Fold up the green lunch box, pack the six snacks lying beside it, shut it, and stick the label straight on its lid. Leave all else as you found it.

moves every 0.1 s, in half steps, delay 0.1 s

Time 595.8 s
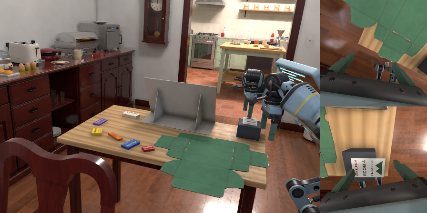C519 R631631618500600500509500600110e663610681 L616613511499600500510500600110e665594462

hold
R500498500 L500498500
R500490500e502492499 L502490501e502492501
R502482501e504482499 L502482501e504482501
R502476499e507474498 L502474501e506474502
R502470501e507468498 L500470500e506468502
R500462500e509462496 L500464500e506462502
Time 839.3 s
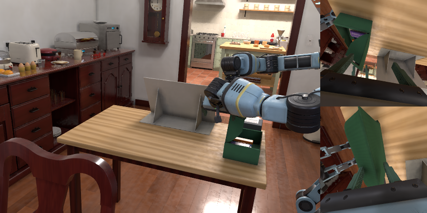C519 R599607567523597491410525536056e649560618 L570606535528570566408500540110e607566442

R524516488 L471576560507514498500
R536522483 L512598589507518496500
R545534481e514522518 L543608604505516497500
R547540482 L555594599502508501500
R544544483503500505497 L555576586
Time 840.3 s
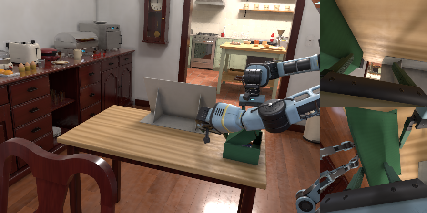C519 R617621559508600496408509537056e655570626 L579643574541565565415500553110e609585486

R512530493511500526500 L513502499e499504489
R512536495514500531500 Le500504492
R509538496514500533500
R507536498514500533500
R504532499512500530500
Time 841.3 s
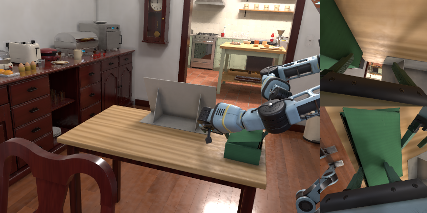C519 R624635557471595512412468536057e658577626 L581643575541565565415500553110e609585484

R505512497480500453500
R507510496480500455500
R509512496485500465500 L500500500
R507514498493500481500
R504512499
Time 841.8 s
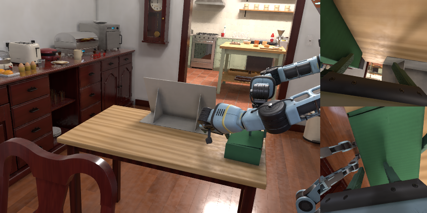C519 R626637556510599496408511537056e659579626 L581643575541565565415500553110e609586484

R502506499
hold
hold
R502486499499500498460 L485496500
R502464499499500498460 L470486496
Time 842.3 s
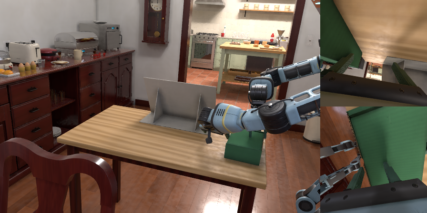C519 R626638556512599495408513537055e659579625 L581643575541565565415500553110e609586484

R498444501500500500460 L457464477
R500440506500502500462 L453452460
R508462529493514502500 L467466468
R518488561484528506500e555504586
R526500592475540507500e592512617
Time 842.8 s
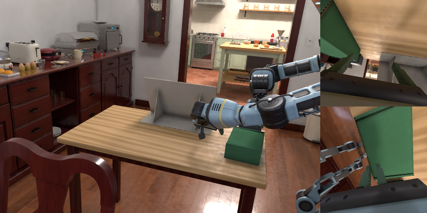C519 R627626560510599490411514544009e659575630 L571635568540565565415500553110e606580484

R529500610469548506500
R531502611468550503500
R531500611466548503500
R531500611465546498500
R531500613462546495500
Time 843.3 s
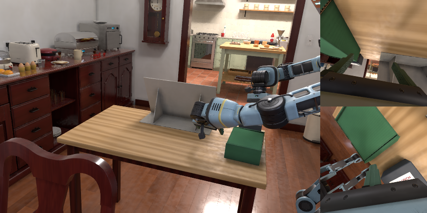C519 R635626590495591460437529572000e693577661 L572635569540565565415500553110e606581484

R531500613460544493500
R531502613461542491500
R529502612460542489500
R529504612456540486500e572468510
R528516608455536483500
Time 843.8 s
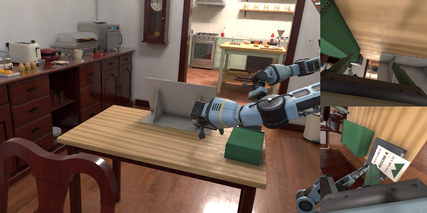C519 R643627622479572433474562574000e727570672 L572635569540565565415500553110e606581484

R526536599455534483500
R519566572453530483500
R510588544454528481500
R503592519459522482500
R500580506465516484500
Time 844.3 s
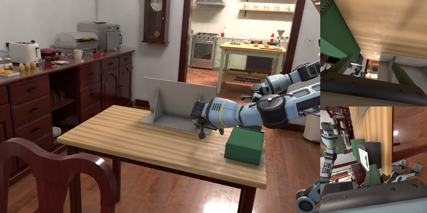C519 R648643643467543416506590544000e731576669 L572635569540565565415500553110e606581484

R499548498480510490500
R499516496
hold
hold
R500502500
hold
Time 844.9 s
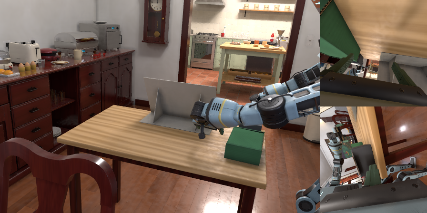C519 R648651643464535414513594532000e726586664 L572635569540565565415500553110e606581484

R491502481
R475504441
R466506422498500499500
R470504436
R479500457
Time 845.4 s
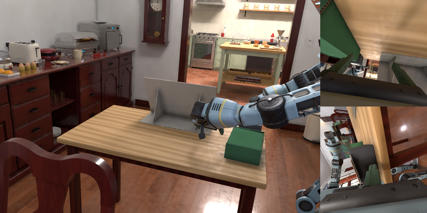C519 R644652632464534413513594532000e725589663 L572635569540565565415500553110e606581484

R483500470
R482500468
R476500460
R478500461
R482500468e488502499
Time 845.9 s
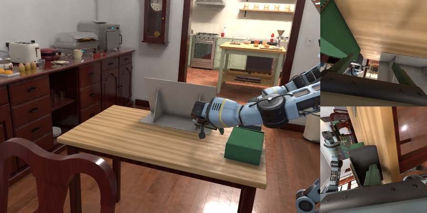C519 R640652624464534413514594532000e724591662 L572635569540565565415500553110e606581484

R486500475
hold
hold
hold
R502500509500500500534
R512498530
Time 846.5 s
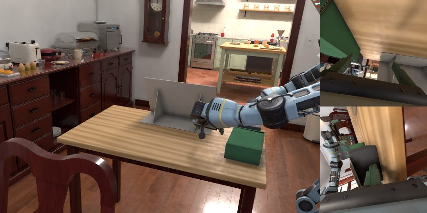C519 R638652621464534413513594532000e722591661 L572635569540565565415500553110e606581484

R523492558
R528484570
R519464549
R509444519500498500500
R503426505
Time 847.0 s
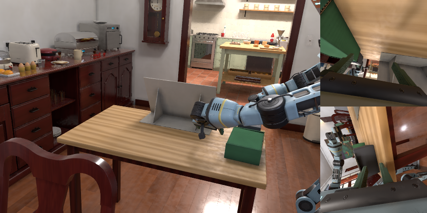C519 R643648634464534413513594532034e725587664 L572635569540565565415500553110e606581484

R503414505500498500500e524448525
R503420505e519452522
R503438505e515464515
R501466502
hold
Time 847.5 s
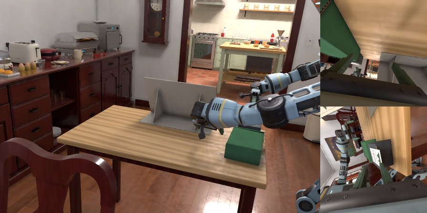C519 R643628635465535413513594532034e731575670 L572635569540565565415500553110e606580484

hold
R500500500
R499506496
R494536477
R486564461
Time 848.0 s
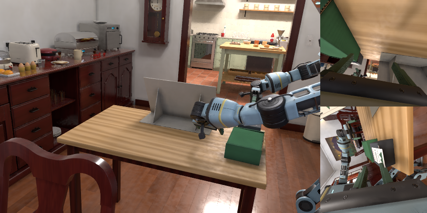C519 R643628635465534413513594532034e732574670 L572635569540565565415500553110e606580484

R483558458
R485534465
R491518474
R494508484
hold
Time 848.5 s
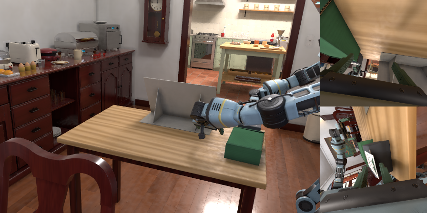C519 R640639625465534413513594532034e727583666 L572635569540565565415500553110e606580484

hold
hold
R500500500500500500496
hold
R500500500500500500496
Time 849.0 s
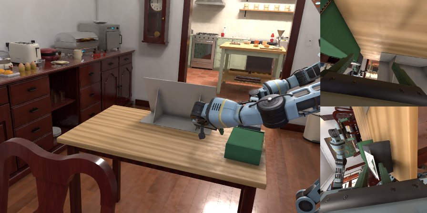C519 R639639625465534413513594532030e727583666 L572635569540565565415500553110e606580484

hold
R500500500500500500496
hold
R500500500500500500496
hold
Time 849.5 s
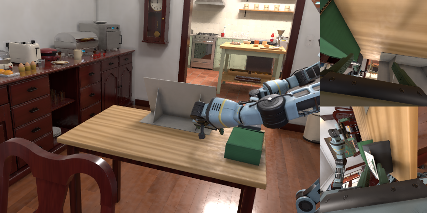C519 R639639625465534413513594532018e727583666 L572635569540565565415500553110e606580484

R500500500500500500496
hold
R500500500500500500496
hold
R500500500500500500497
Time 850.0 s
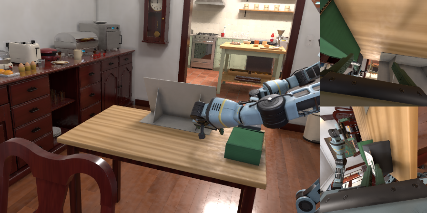C519 R639639625465534413513594532010e727583666 L572635569540565565415500553110e606580484

hold
R500500500500500500497
hold
R503504505
R504494507
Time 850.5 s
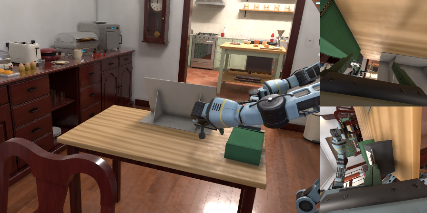C519 R639638624465533412512594531000e727583666 L572635568540565565415500553110e606580484

R506476514
R509458521
R511448522
R511442526e517458519
R512438530
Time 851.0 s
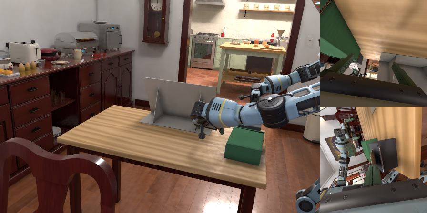C519 R641628629465534413513594532000e730578669 L572635569540565565415500553110e606580484

R514436533
R511450526
R505478512
hold
hold
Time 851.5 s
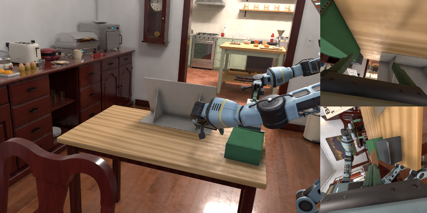C519 R644616635465535413513594532000e735569672 L572635569540565565415500553110e606581484

hold
hold
Re501512496
Re504520493
Re505520491
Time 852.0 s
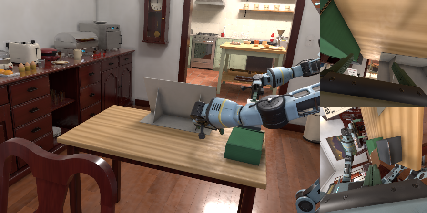C519 R644616635465534413513594532000e735570672 L572635569540565565415500553110e606581484

Re505520491
R499502496502502501500e507520491 L502498499501502502460
R488504468505516497500e524506494 L514494496501512517460
R480502438508534494500e537486500 L525482493501524532460
R478504423508542492500e538486498 L532476488500532537460
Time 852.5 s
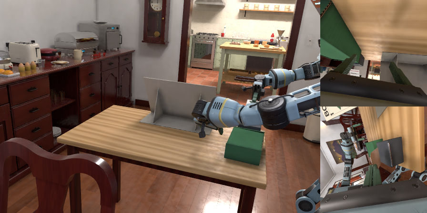C519 R642617630458537417517593533000e738574669 L574634568538568563419492558087e606580481

R477504421506544493500e528496496 L532478488500534537460
R477502427505542495500e515496498 L527478491500532535460
R484502448503530497500e499490504 L521488493499522525460
R490496468502518501500e492484508 L511490497500514515463
R493500479502514499500 L509494496500510508500
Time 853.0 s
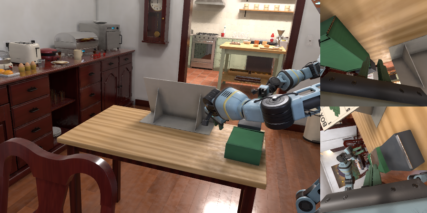C519 R637618612435544438533590529000e743572669 L581629566531579553443471577015e604576471

R493502481501512498500 L509494496498510508500
R495500480500510500500 L507494498498510508500
R496502478501510498500 L509496498500510508500
R493500479501512498500e492510498 L509494498500508508500
R493500479500510500500e496520493 L507494498500508508500
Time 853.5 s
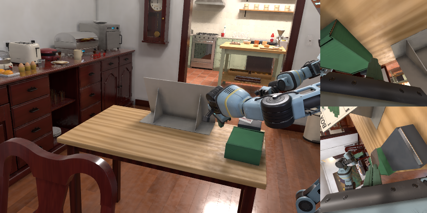C519 R635618607429545445537589526000e741571670 L583627565529582550453467582000e603575470

R495500480502510501500e502532486 L507494498500510508500
R495502482502512501500e505542481 L509494496500510508500
R493500481500512500500e507546477 L509494498499510510500
R489502472501516498500e504566464 L511492497499512512500
R484502454502526501500e503608430 L518486495497522518500
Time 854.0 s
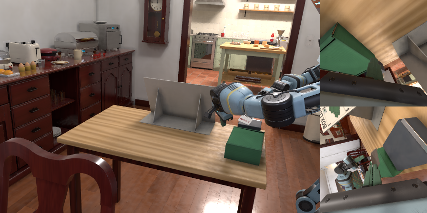C519 R633618601424546454539589523000e741580666 L586626564526585546464464586000e603573468

R479504442504536501500e496630403 L526484491493532523500e490474497
R479502440504540501500e481622391 L527480491495534526500e490470497
R477502433501542502500e467610381 L529478492494536527500
R475504426501546504500e456598369 L532480488490542526500
R472502422500548506500e447580363 L530476490490542526500
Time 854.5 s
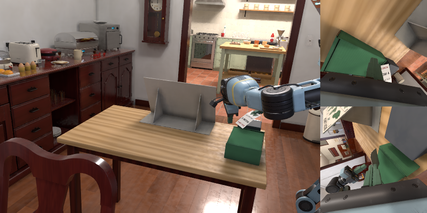C519 R628619583413546483545589509000e738611641 L593621562518592535501465594000e601567467

R472504415500548508500e438560360 L529478492492540523500
R471506411502550509500e426542365 L527484491490536520500
R471504413501550511500e423526366 L521488493492528514500
R473502418503546513500e440512367 L509492498
R482502437501534511500e464500392
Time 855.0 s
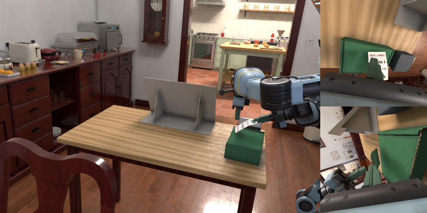C519 R620620559411538525537593490000e720626603 L600616560509597523537475590000e599560470

R492498469500516506500 L500498500500500500500
hold
hold
hold
R501528496
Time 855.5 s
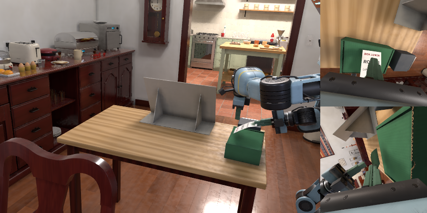C519 R619620553413534535532594487000e716626589 L600616560509597523537476590000e599560470

R506554493500502500500
R510558494
R510550494e509502507
R510540494e506502508
R507530498e505500504
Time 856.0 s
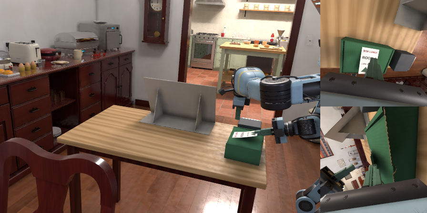C519 R621633552413534536531594487000e719626590 L600616560509597523537476590000e599560470

R504516499 L500500500
R502504499
hold
hold
hold
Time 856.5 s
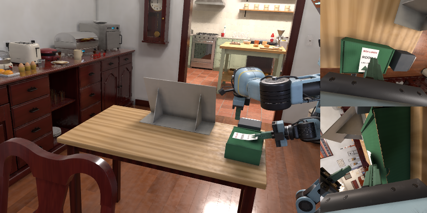C519 R622636552413534536531594487000e720626590 L600616560509597523537476590000e599560470

hold
L506534516500502500500
L511568528
L507578521
L500568506
L501554498
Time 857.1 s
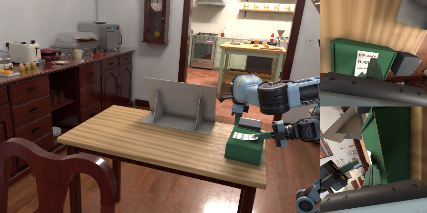C519 R622636551413534536531594487000e720626590 L601627564510597522537476589000e600567474

L501538498
L500526500
L500520500
L500512500
hold
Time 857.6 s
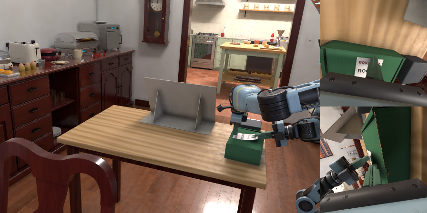C519 R622635551413534536531594487000e720626590 L601637564509597523537475589000e602572475

hold
R500496500500500500514
R500492500
R504492499
R510494494
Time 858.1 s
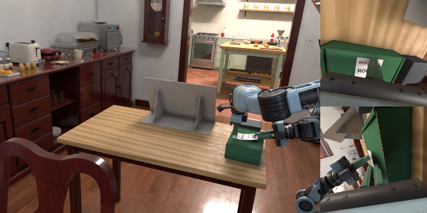C519 R621635551413534536531594487014e720626590 L601637564509597523537475589000e602572475

R519496491
R532494488 L501506498
R545490494e521502512 L507496498
R552486506e511502534 L513486497
R550480531500500500500e509500557 L523490494500502500500e496490493
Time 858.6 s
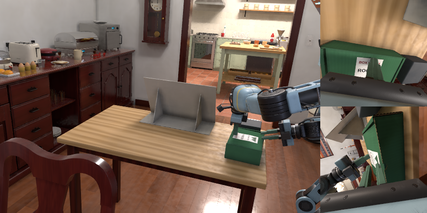C519 R629633549413534536532594487014e724627590 L602637564509597523537475589000e602572475

R545474552e506496574 L526504489
R538472571e513492580 L519514491
R532472580e513486585 L507516498
R524474577e513482579 L500512500
R517478565e516482563 L502508501
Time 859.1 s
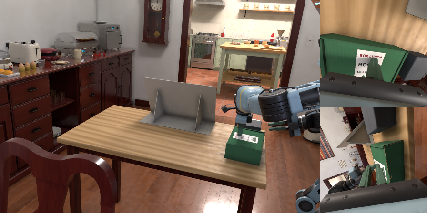C519 R641626564413534536532594487014e727625610 L606637562509597523538475589000e602571473

R508488538 L507496498
R501494513 L514486494
R499498502 L524490490
L526502489
L519516493
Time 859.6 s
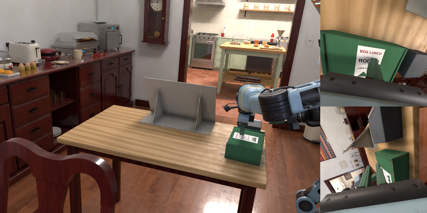C519 R643623574413534536532594487014e729622619 L609636561509597523538475589000e602571472

L507518498
L500512500
L501506498
L505496497
L514486494
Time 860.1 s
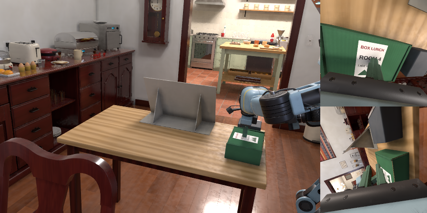C519 R643623574413534536532594487014e729622619 L612638560509597523538475589000e602572471

L524490490
L526502489
L519514493
L507516498
L500512500
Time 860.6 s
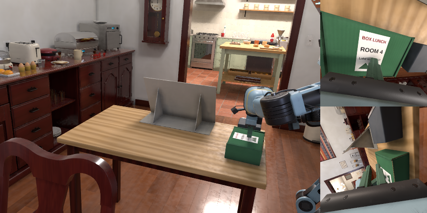C519 R643623574413534536532594487014e729622619 L617637558509597523538475589000e603573469

L501506498
L505494497
L512484493
L522490489e497492495
L528504489
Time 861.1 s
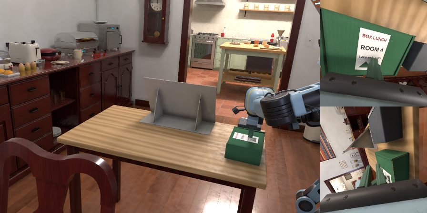C519 R643623574413534536532594487014e729622619 L618636557509597523538476589000e603573468

L519514493
L507518498
hold
hold
hold
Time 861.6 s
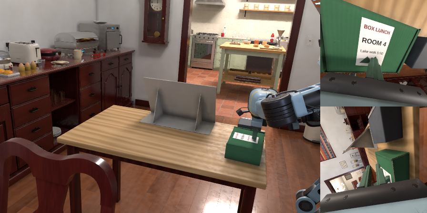C519 R643623574413534536532594487014e729622619 L622638555509597523538475589000e603574467

R502496507500500500536 L500488500498500499540
R506488516 L499466496500500500540
R511478528e495488534 L496442478500500500540
R515472535e483480551 L491428452500500500530
R516468540e482474555 L484422425
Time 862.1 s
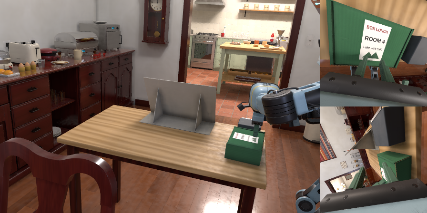C519 R645619578413534536532594487050e729621623 L622629552509597522538476589042e602570465

R516470538e486474550 L480426407
R513476529e499484533 L485440415
R507484519e511494513 L488458432
R503492511e512498503 L494478463
L497494489
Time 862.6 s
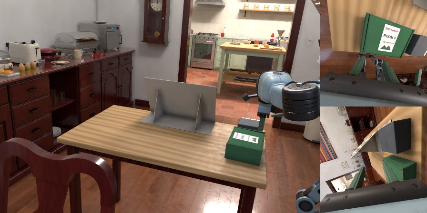C519 R648613586413534536532594487050e728616634 L618613530509597523538476589051e605558442

hold
hold
hold
hold
hold
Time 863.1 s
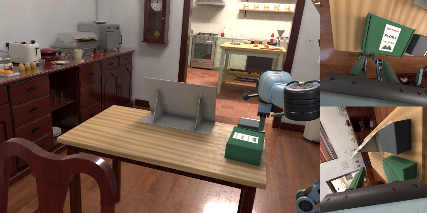C519 R648613586413534536531594487050e728616634 L618613530509597522538476589051e606557441

hold
hold
hold
hold
hold
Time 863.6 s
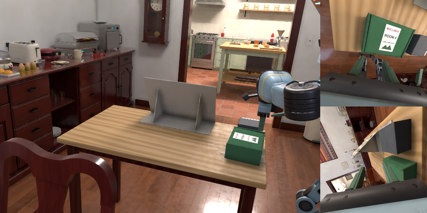C519 R648613586413534536532594487050e728616634 L618613530509597522538476589051e606557441

done
